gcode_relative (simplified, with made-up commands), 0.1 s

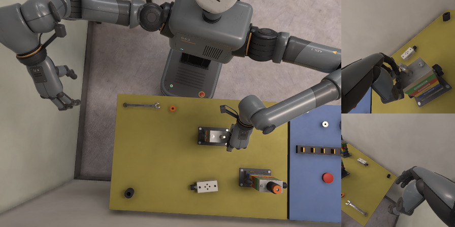R 448 -334 472, -6 16 -98, 94 33 0, 61, tips 17 8 124, 27 85 125, 6 86 124, -13 40 66. L 442 222 185, 0 1 -100, -98 -21 0, 9, tips 16 -28 108, 25 -62 109, 6 -45 65, -14 -43 57. Base. Camera 494 -20 1126, -9 -3 -100, -28 96 0

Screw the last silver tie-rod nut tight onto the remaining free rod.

T2 G91 G1 X4.4 Y-4.6 Z0.0 A0.0 B0.0 C0.0 S8.2
T2 M100 (middle) 0.0 0.4 1.5
T2 M100 (ring) 0.0 -0.6 1.9
